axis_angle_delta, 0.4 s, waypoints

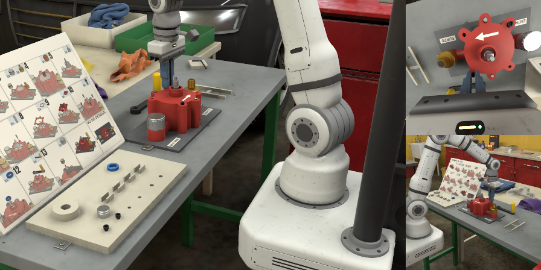R 504 -158 84, 0 0 -100, 12 99 0, 8. Camera -94 989 558, 35 -83 -44, -92 -40 1

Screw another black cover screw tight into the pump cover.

position: -0.1 -0.1 0.1; rotation: -0.02 -0.03 1.00 17.2; gripper: 1.8
